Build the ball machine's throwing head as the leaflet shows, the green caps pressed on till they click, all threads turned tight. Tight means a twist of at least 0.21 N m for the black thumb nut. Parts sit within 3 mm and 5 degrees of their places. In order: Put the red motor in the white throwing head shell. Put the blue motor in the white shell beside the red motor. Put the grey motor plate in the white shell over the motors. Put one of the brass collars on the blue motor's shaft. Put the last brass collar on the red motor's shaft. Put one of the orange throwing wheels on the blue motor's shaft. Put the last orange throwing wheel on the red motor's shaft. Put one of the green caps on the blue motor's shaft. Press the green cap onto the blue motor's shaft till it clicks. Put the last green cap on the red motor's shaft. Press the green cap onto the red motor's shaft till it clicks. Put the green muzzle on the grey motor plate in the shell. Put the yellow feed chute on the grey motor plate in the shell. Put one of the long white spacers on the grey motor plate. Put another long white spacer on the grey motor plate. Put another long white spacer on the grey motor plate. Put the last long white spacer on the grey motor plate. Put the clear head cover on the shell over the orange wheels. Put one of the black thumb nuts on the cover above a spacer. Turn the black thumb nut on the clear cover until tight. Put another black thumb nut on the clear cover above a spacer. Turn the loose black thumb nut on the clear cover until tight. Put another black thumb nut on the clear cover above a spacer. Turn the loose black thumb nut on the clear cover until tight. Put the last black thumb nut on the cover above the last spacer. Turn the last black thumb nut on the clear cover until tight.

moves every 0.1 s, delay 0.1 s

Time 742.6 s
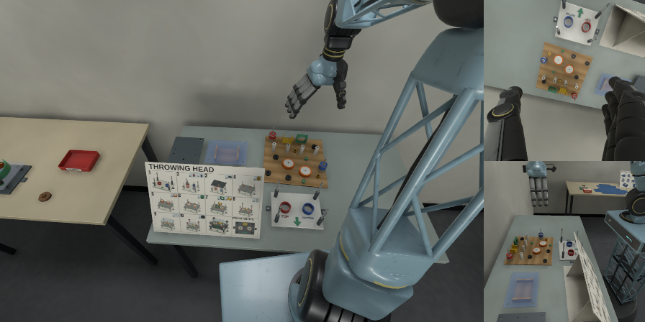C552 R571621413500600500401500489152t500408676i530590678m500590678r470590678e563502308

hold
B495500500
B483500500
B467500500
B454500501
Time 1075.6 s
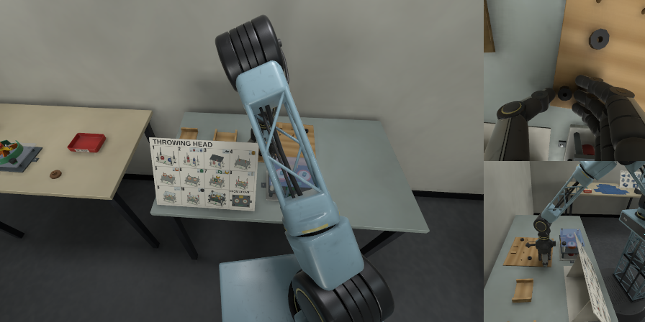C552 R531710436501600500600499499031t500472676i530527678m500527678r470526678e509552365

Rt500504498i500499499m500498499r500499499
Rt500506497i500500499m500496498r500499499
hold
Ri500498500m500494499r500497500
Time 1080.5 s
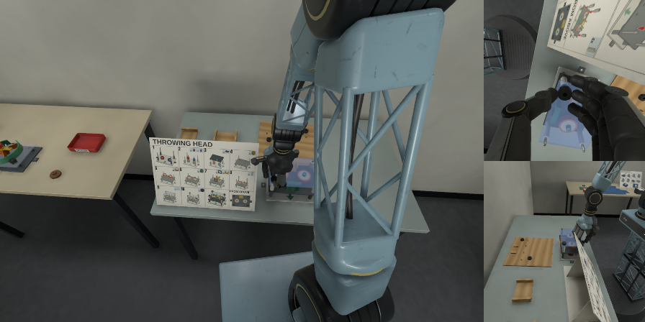C552 R538678377500600505481495598024t500476676i530519677m500524678r470518677e535507319

hold
hold
R500502500497500500500t500505498r500499500
R500503501495500499500
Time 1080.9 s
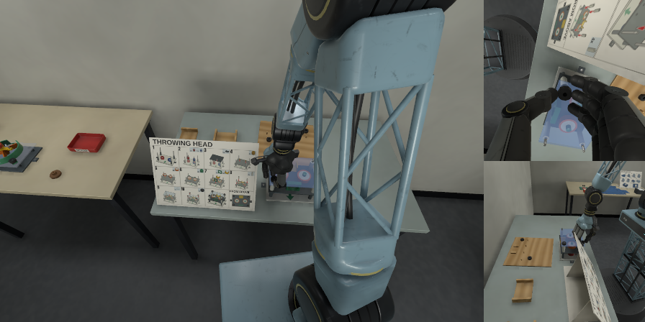C552 R538678377499600504481496598024t500476676i530519677m500524679r470518677e535507319

R500505501m500493498
R499504500499502500500
R500502499500510500500t500506499
R500502500500521500500t500507498i500499500m500492498r500499500
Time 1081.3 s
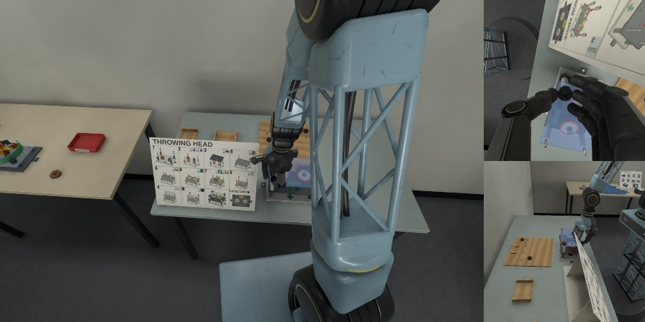C552 R538680377500600500484500599023t500477676i530519677m500524678r470518677e534509322

R499501500500536500500t500508497i500498499m500491497r500498499
R499501500500548500500t500509497i500497499m500490497
R499501500500553500500r500498499
R499501500500554500500t500510497r500498500
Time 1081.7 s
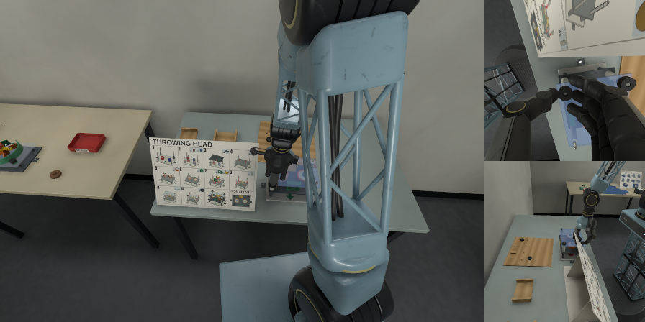C552 R538680377500600500547500588022t500478676i530517676m500523678r470516676e527510321

R500501500500555500500r500498500
R500500501500555500500e472506498
R500500501500555499500t500509497
R500501501500553499500t500508497r500501500
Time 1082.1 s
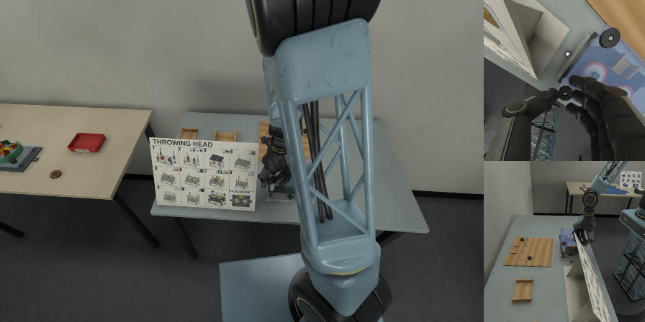C552 R538680377500600500596500528022t500478676i530516676m500523678r470514676e516512320

R500500501500544500500i500501500m500491497
R501500501500531500500t500507498
R501500501500517500500r500501500
hold
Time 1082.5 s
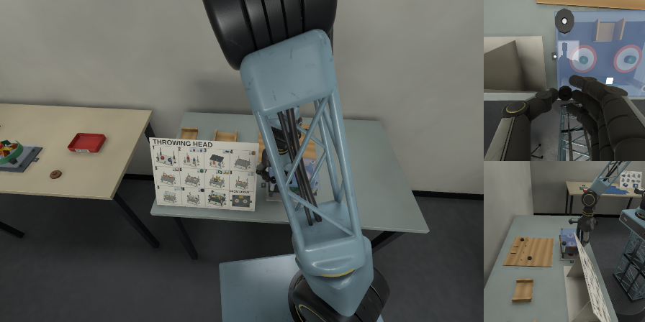C552 R537680377500600500598500482022t500477676i530517676m500523678r470515677e511514320

Rt500509497i500499500
hold
Rr500499500
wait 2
Rt500504499m500495499
Rt500499500m500499500r500501500
Ri500501500m500501500
Rr500502500
Rt500499500i500502500m500501500r500502500
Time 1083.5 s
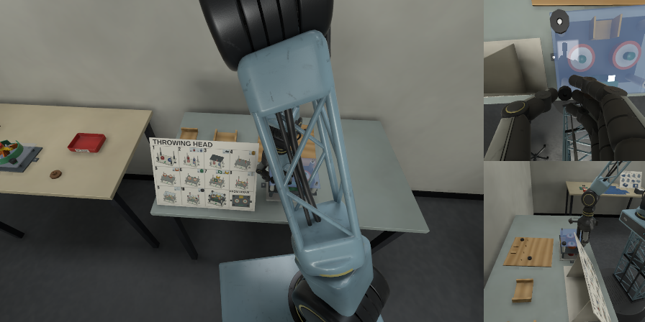C552 R537680377500600500598500480026t500475676i530517676m500524678r470516677e510514320

Ri500502500m500502500r500503500
Rt500495499i500506500m500505499r500506500
Rt500495500i500507501m500505500r500508501
Rt500495499i500507501m500503500r500508501
Rt500498500i500505501m500500501
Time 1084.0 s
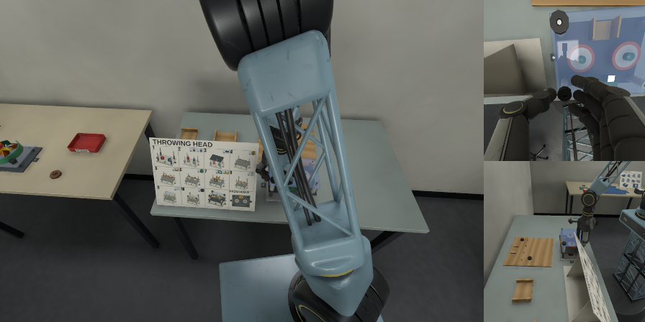C552 R538680377500600500598500480032t500472676i530521676m500528678r470521677e510514320

R500500499500495500500i500503501m500498500
R500499499500485500500i500502501r500502501
R500499500500472500500
R501498500500458500500
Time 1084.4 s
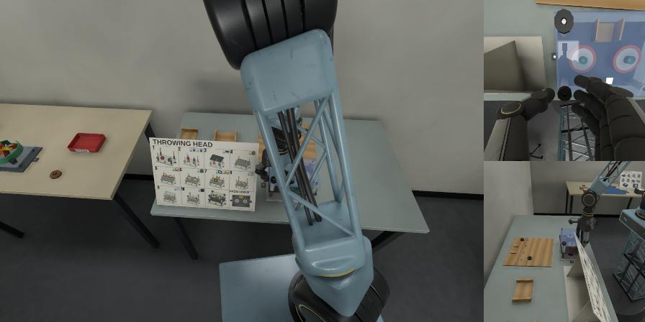C552 R538680377500600500599500490034t500470676i530526678m500527678r470526678e511514320

R501499500500449500500
R501499499500446500500
R500499500500446501500
R500500500500447501500
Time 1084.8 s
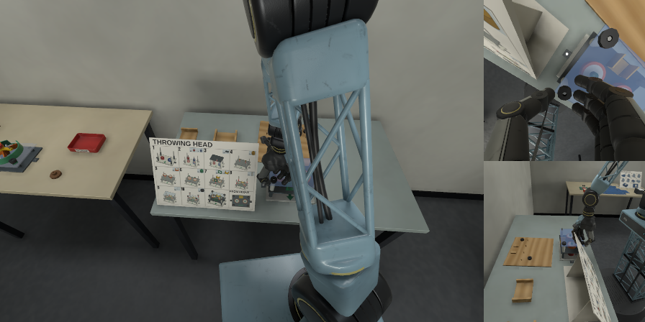C552 R538680377500600500577500563034t500470676i530527678m500527678r470527678e523510320

R501500500500447500500
R501500500500446500500
R501499500500452500500
R501500500500463500500
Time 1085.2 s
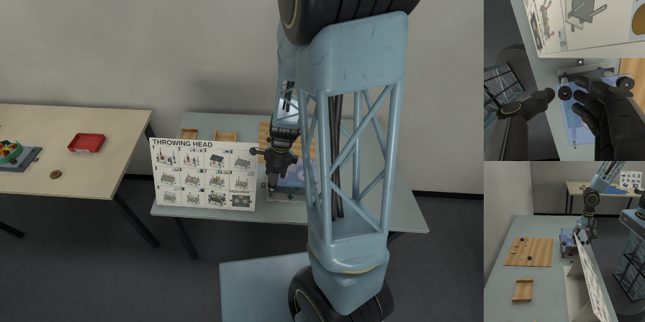C552 R538680377500600500519500598034t500470676i530527678m500527678r470527678e530509321

R500500500500476500500
hold
hold
hold
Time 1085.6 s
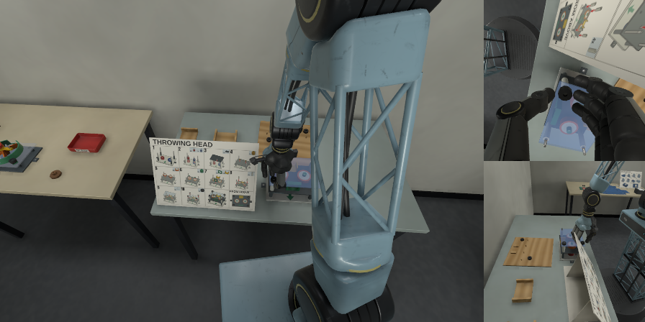C552 R538680377501600500481500598034t500470676i530527678m500527678r470527678e534509322

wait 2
Rt500503500i500497500m500496500r500496500
Rt500505500i500495500m500495500r500494500
Ri500495500m500495500
Rt500505500i500495500m500499500r500495500
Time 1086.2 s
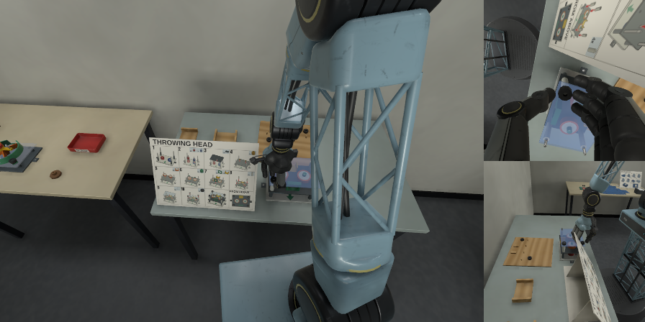C552 R538680377500600500482500598029t500472676i530525678m500525678r470524678e534509322

Rt500502500i500499500m500499500r500499500
Rt500502499i500499499m500497499r500499499
Rt500506498i500498499m500495499r500497499
Rt500510496i500495498m500493498r500495498
R500500500500499500500m500493498
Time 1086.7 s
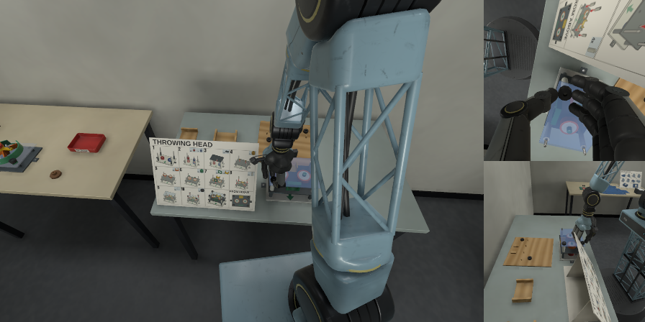C552 R538680377500600500482500598024t500477675i530521677m500524678r470520678e534509322

Rt500510497i500495499m500491498r500495499
Rt500509497
hold
R500500501500506500500t500509497i500498500m500490497r500498500
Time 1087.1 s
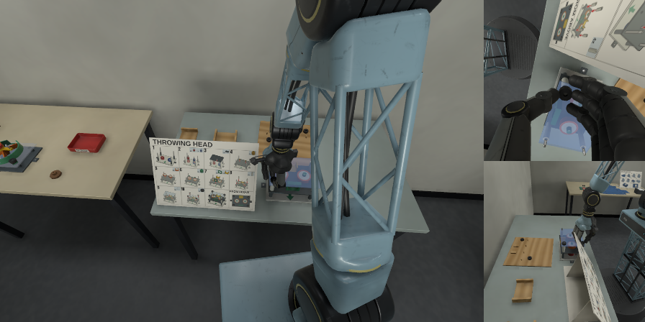C552 R538680377500600500481500598021t500479675i530515676m500523679r470514676e534509322

R500501500500515500500m500489497e492502500
R500501500500528500500
R500500500499543500500m500490497
R500500500499551500500t500508498
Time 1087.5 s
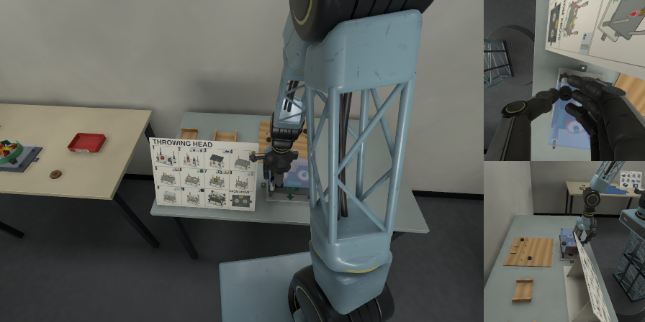C552 R538680377500600500502500600021t500479675i530514676m500523678r470513676e532509321

R500501500500554500500t500507498i500501500r500501500
R500500500500554500500m500491497
R500500500500554500500t500506498i500502500m500492498e474506497
R500501501500554499500t500505499i500502501r500501501
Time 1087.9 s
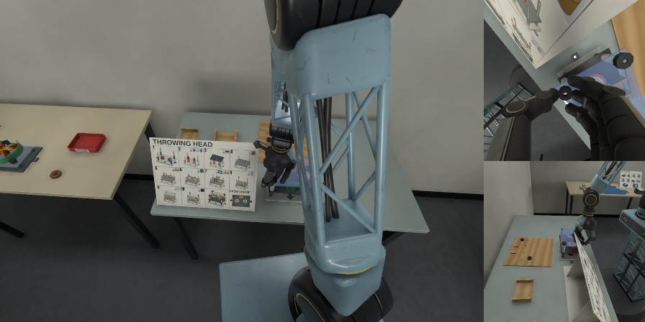C552 R538680377500600500571500570021t500479675i530514676m500523678r470513676e524510321

R500501500500554499500
R500500500500548500500t500506498
R500500500500538500500t500505498r500501500
R500501500500524499500t500504498i500501500m500494498
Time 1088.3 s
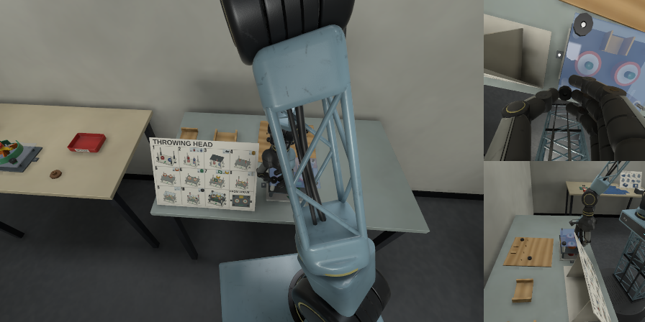C552 R537680377500600500600500502022t500478676i530516677m500523679r470515677e513513319

R501501500500510499500t500503499r500502500
R501500500500502500500
Rt500505499m500493498r500500499
Rt500509497i500498499m500492498r500498499
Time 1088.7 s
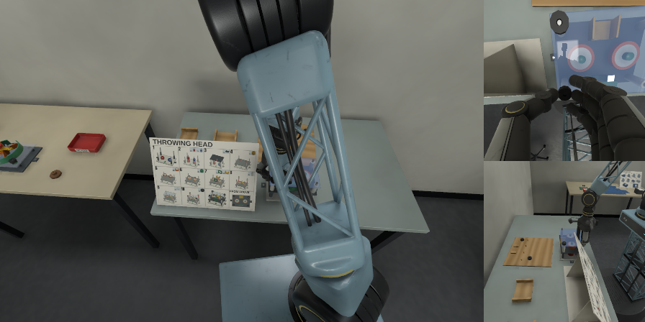C552 R538680377500600500598500480022t500477675i530517677m500523678r470516677e510514319

Rt500505499i500499500m500496499r500499500
Rt500499500i500500501m500500499r500501501
Ri500502501m500501500
Rt500498500i500502500r500502500
Ri500502500m500501500r500502500
Rt500498500i500502500m500501500r500503500
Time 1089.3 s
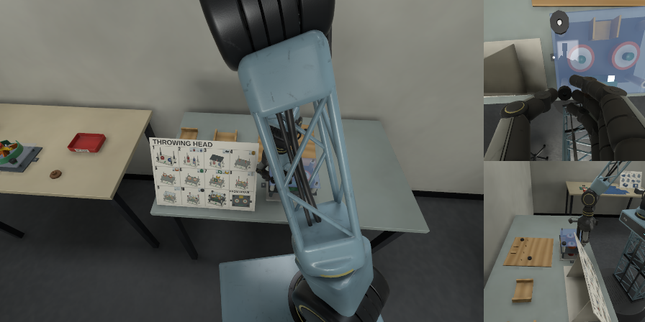C552 R538680377500600500598500480025t500476676i530518677m500524678r470516677e510514319

Rt500495500i500506500m500505500r500506500
Rt500494500i500508501m500504500r500509501
Rt500496500m500502500
Rt500499500
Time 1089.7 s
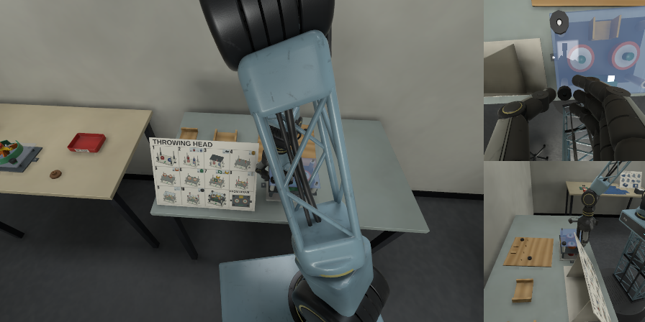C552 R538680377500600500598500480033t500471676i530523678m500528678r470523678e510514319

R500500500500495500500i500502500
R500500500500485500500
R500499500500472500500i500501500r500501500
R501499499500458500500
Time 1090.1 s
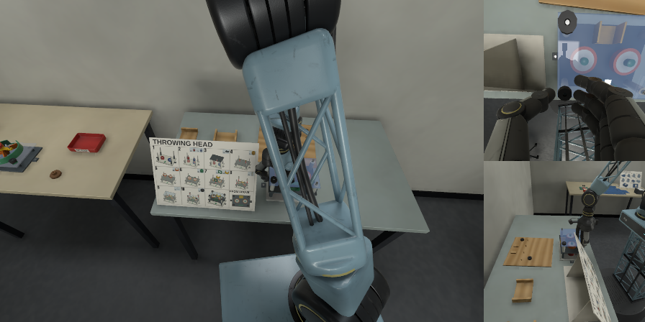C552 R538680377500600500600500495033t500471676i530526678m500527678r470526678e511513319

R501499499500449500500
R501500500500446500500
R501500500500446501500
R501500500500446501500
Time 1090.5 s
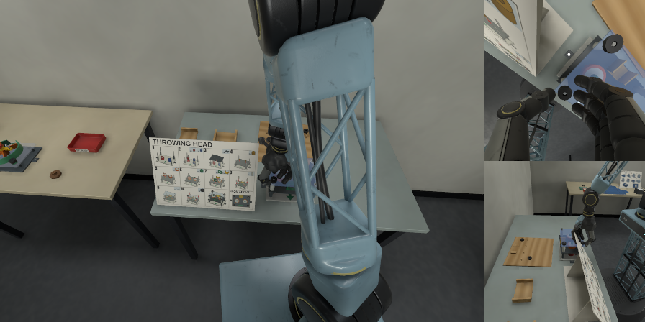C552 R538680377501600500577499563033t500471676i530526678m500527678r470527678e520511320

R501500500500446500500
R500499500500446500500
R500500500500453500500e515498502
R501500500500463501500
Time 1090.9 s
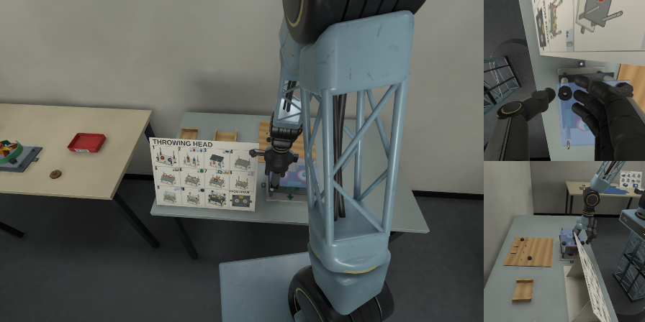C552 R538679377500600500510500600033t500471676i530526678m500527678r470527678e530509321

R500500500499476500500
R500499500500490500500
R500500500500498500500
hold
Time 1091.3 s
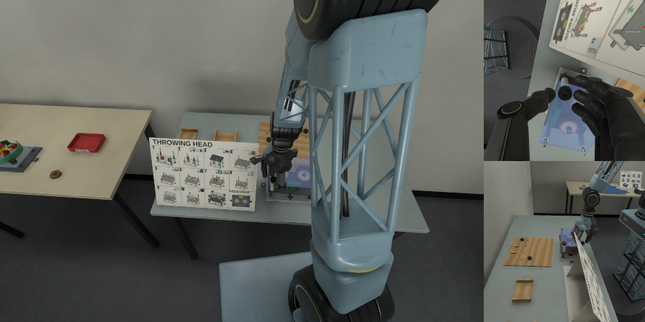C552 R538680377500600500481500598033t500471676i530527678m500527678r470527678e534509322

hold
Rt500503500i500496500m500496500r500496500
Rt500505500i500495500m500494500r500495500
Ri500495500r500495500
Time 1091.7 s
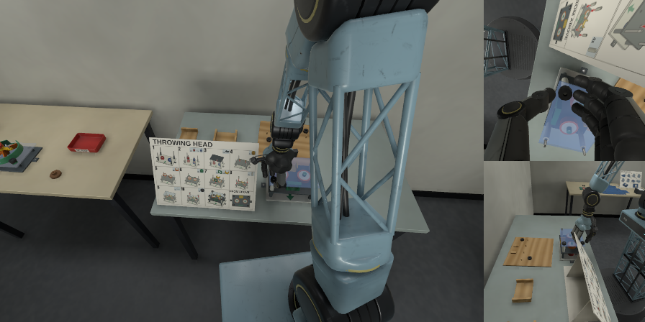C552 R538680377500600500481500598031t500472676i530525678m500526678r470525678e534509322

Rt500505500i500495500m500499500r500495500
Rt500501500i500499500m500498499r500499500
Rt500504498i500499499m500496498r500499499
hold
Rr500499499
Rt500504499i500498500m500494499r500498500
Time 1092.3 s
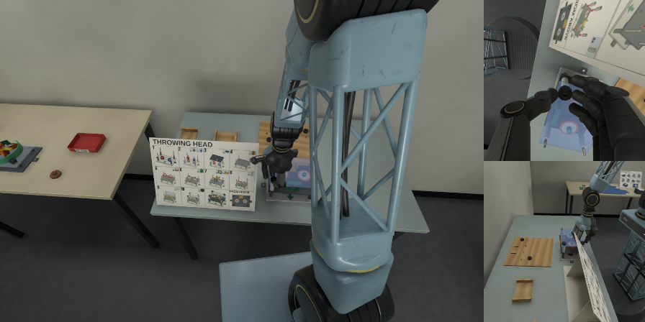C552 R538680377500600500481500598024t500477675i530520677m500524678r470520677e534509322

Rt500505499
R500500500
Rr500499500
R500500500500505500500t500505499i500499500r500499500
R500500500500515500500t500506498m500493498
R499500500500528500500i500499499r500499499
R499500500500542500500i500498499r500498499
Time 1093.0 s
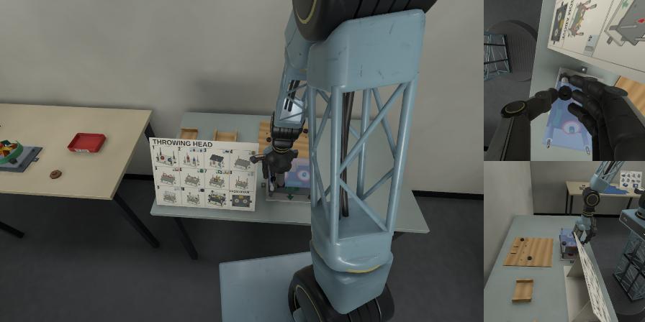C552 R538680377500600500491500600023t500477675i530518677m500523678r470518677e533509322

R500500500500551500500t500508498m500492498
R500500500500554500500t500509497i500498500m500491498r500498500
R500500500500554500500t500510497i500498500r500498500
R500500500500554499500t500511496i500498499m500490497r500498499e473506497
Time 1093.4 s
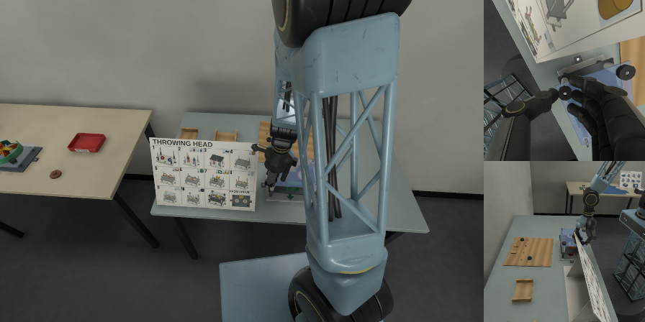C552 R538680377500600500564500577022t500478675i530516677m500523679r470516677e524510321

R500500501500554499500i500498499r500498499
R500500501500554500500
R500500501500548500500t500510497i500499500r500499500
R500500501500537500500
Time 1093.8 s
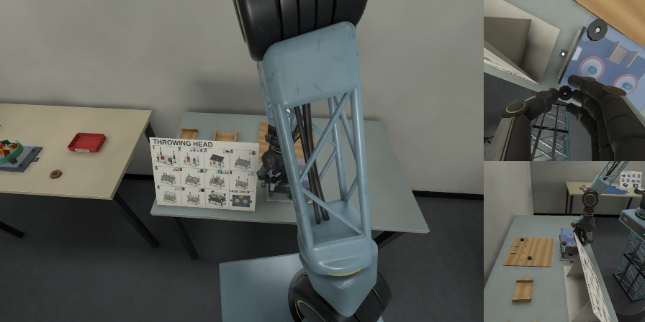C552 R538680377500600500598500518021t500478675i530514676m500523679r470515676e516512320

R501500501500524499500t500509497
R501500500500511500500
Rt500507498i500501501m500491498r500501501
Rt500506498i500502501m500492498r500502501
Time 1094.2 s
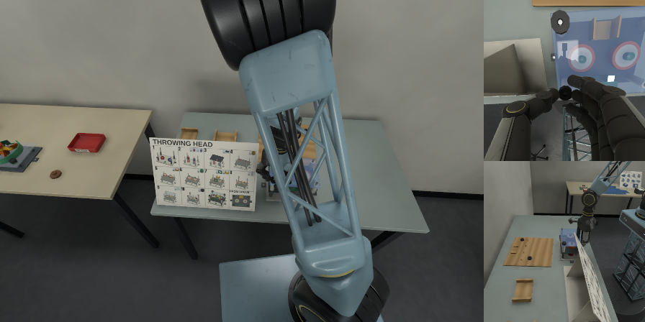C552 R537680377500600500598500479021t500478675i530514676m500523679r470514676e511514319

hold
Rt500503499i500501500m500496499r500501500
Rt500501500i500499500m500500499r500499500
Rt500499500m500501500
Ri500500499r500500499
Ri500501500m500501500r500501500
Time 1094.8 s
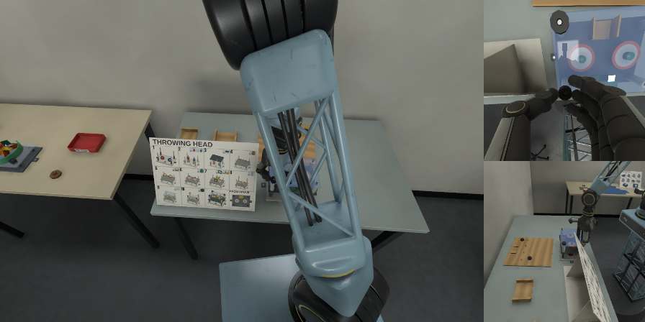C552 R537680377500600500598500480025t500476676i530515676m500524679r470515676e511514319

Rt500499500i500502500m500501500r500502500
Rt500495499i500506500m500505499r500506500
Rt500493500i500509501m500504500r500509501
Ri500509501m500502499r500509501
Rt500498500i500507501r500507501
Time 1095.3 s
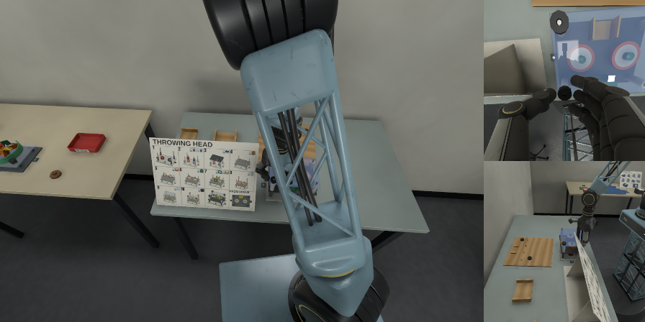C552 R537680377500600500598500480033t500472676i530521677m500528678r470521677e511514319

R500500500500495500500i500504501m500499500r500504501
R500500500500485500500
R501499500500471500500e510497501
R501499500500458500500i500501500
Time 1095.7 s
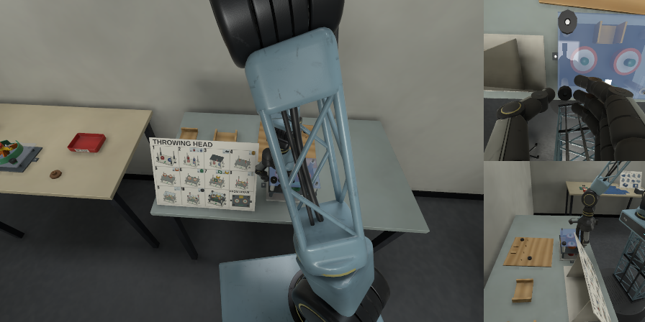C552 R538680377500600500600500495033t500470676i530526678m500527678r470526678e512513319

R500499499500449500500r500501500
R501500499500446500500
R501500500500446500500
R501500500500446500500
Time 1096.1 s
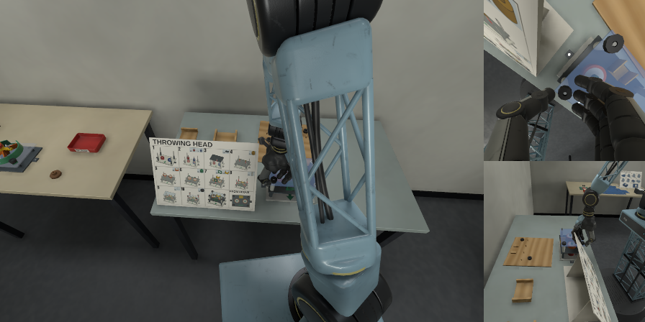C552 R538680377500600500577500563033t500471676i530527678m500527678r470527678e520511320

R501499500500447501500
R501499500500447501500
R501500500500452500500
R500500500500462500500
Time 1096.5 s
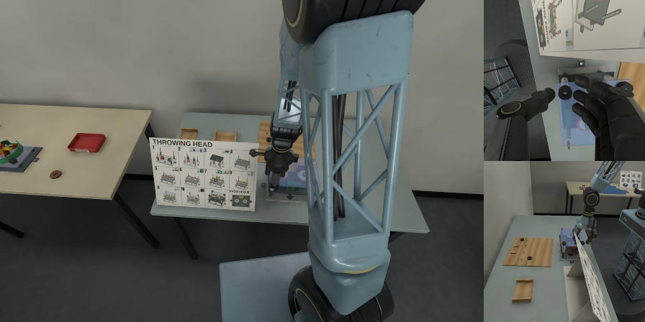C552 R538680377500600500510500599033t500471676i530527678m500527678r470527678e530509321

R500500500500476500500
hold
hold
hold
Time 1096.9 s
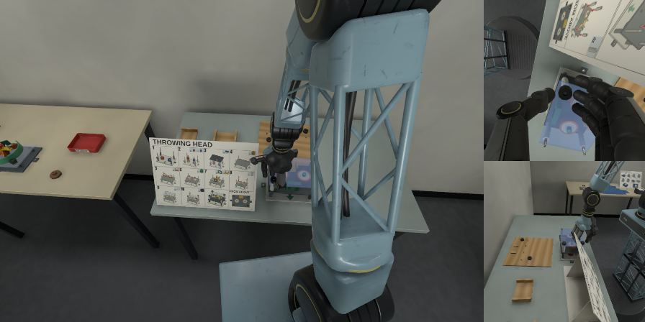C552 R538680377500600500481500598033t500471676i530527678m500527678r470527678e534509322

R500500500499500500500t500503500i500497500m500496500r500497500
Rt500504500i500496500m500495500r500496500
R500500500500500500500t500504500m500494499r500496500
Rt500504500i500496500m500500499r500496500
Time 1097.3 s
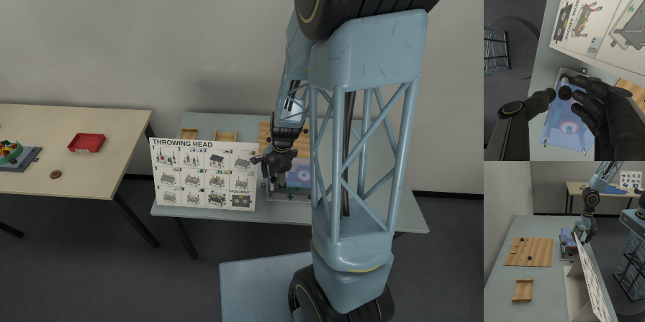C552 R538680377500600500481500598028t500473676i530524678m500525679r470525678e534509322

Rt500504500i500496500r500496500
Rt500501500i500501500m500498499r500501500
Rt500503499i500500499m500495500r500499500
Rt500507497i500498499m500492499r500498499
Rt500510496i500495498m500491498r500495498
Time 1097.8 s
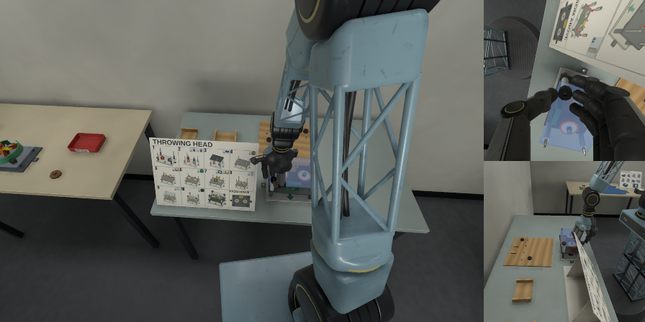C552 R538680377500600500481500598025t500476675i530522677m500525678r470522678e534509322

R500500500i500496499
Rt500509497i500496499m500491497r500496499
Rt500505499i500500501m500492498r500500501
Rt500502500i500502501m500494499r500502501
hold
R500500500500505500500
